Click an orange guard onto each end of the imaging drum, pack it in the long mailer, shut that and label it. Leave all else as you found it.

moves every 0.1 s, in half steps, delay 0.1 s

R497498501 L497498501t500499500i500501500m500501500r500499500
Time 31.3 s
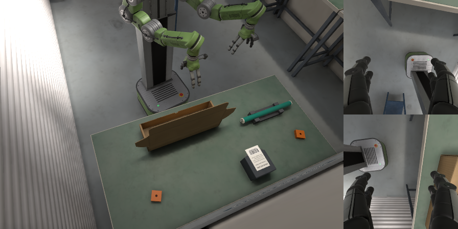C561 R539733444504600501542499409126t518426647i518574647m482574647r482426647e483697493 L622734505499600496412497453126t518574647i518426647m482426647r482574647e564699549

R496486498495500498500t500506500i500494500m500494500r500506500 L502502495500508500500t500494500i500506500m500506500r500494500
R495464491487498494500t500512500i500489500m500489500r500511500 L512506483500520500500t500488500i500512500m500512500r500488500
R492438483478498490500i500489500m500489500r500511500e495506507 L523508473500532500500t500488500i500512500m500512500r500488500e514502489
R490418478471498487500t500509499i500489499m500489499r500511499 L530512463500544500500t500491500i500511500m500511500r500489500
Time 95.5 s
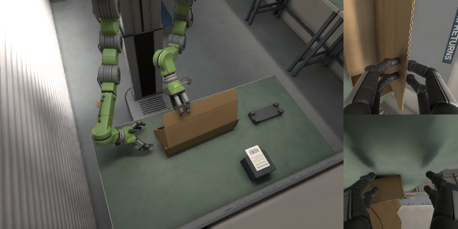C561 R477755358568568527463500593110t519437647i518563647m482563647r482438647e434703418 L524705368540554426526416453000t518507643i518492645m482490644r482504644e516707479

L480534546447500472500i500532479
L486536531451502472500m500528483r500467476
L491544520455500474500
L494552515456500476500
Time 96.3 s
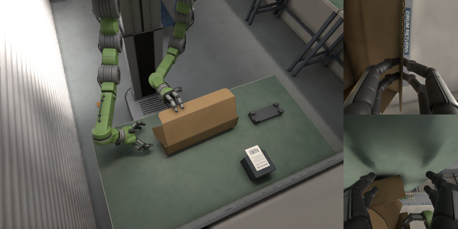C561 R477754358568568527463500593110t519437647i518563647m482563647r482438647e434703418 L520718377546471416487404526000t518506643i518493645m482493643r482506644e520730501

L501558494498502495500
L505558489511500500500
L507560484517500505500
L508560482521500507500
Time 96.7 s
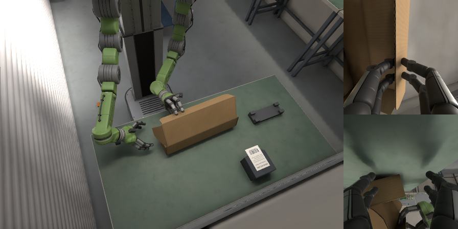C561 R477754359568568527463500593110t519437647i518563647m482563647r482438647e434703418 L521722375545468417486405529000t518507643i518494645m482494644r482510646e519731499

L508558486522500505500
L506556492522498505500t500484491i500523484m500519487r500468482
L495552511522498505500t500493497i500508496m500506497r500487495
L485542533525500509500t500498499i500498500m500498500r500498499
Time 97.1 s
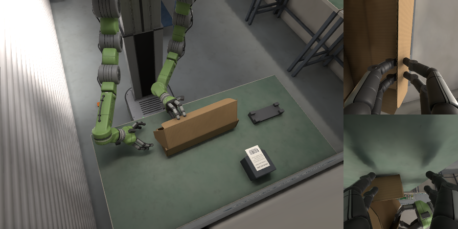C561 R477754358568568527463500593110t519437647i518563647m482563647r482438647e434703418 L523725370546475415490403523000t519512645i518496645m482497643r482515648e519730496

L484518541535500515500t500497499i500497501m500497501r500496498
L486482537541498520500t500497498i500496500m500496500r500495497
L489446526547498523500t500505500i500490501m500491501r500503499
L491442520554500526500t500513501i500484501m500485502r500510500
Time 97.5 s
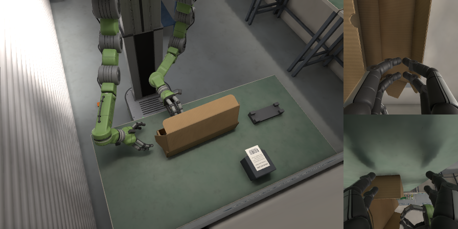C561 R477755358568568527463500593110t519437647i518563647m482563647r482438647e434703418 L520726377548503412502400498001t519511644i518493645m482494644r482513646e520728503

L486450522555502529500t500516502i500482502m500482503r500514501
L483460528555500529500t500511501i500486501m500486502r500511500
L488454523555500529500t500505501m500491501
L493446510555500529500
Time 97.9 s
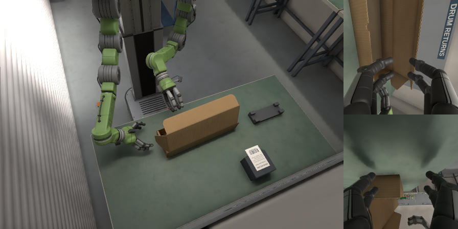C561 R477754358568568527463500593110t519437647i518563647m482563647r482438647e434703418 L517717382542546422522411460035t519526646i518476647m482476646r482525647e518719499

L506442485553500528500t500501500
L521448463551500527500m500499500
L531472450548500525500
L532494448540500522500
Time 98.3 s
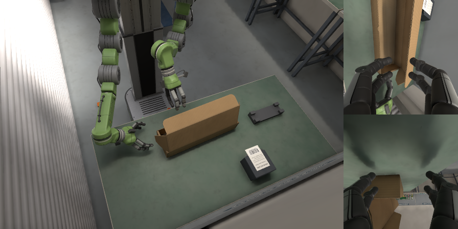C561 R477754358568568527463500593110t519437647i518563647m482563647r482438647e434703418 L518706378529579446537438430038t519527646i518473647m482474646r482527646e515702478

L521502468525500513500
hold
hold
hold
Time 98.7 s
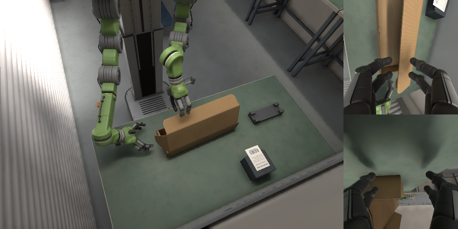C561 R477755358568568527463500593110t519437647i518563647m482563647r482438647e434703418 L522707372522588459541453422038t519527646i518473647m482473646r482527646e518689465

L500500504
hold
L503502499
L504502500
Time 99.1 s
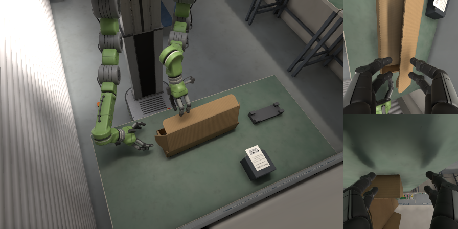C561 R477755358568568527463500593110t519437647i518563647m482563647r482438647e434703418 L522707372522588459541453422038t519527646i518473647m482473646r482527646e518690465

L503502503
hold
L500498504
hold
